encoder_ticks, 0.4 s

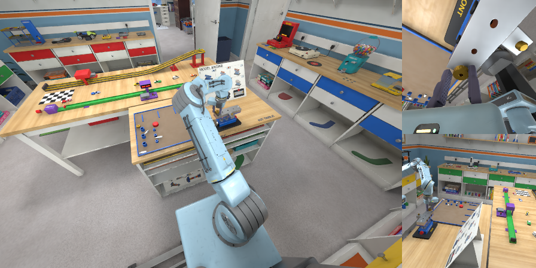R joints -14 59 -64 84 30 85 141, 611 -198 140, -1 -1 -100, -68 -73 1, 33. Torso joints 470. Base. Camera 13 157 695, 62 -24 -75, -35 -93 0
1892,2724,1315,3003,2388,3013,3655,33,470,0,0,2048

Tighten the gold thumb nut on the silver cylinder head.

1971,2660,1483,2963,2282,2925,3200,33,470,0,0,2048
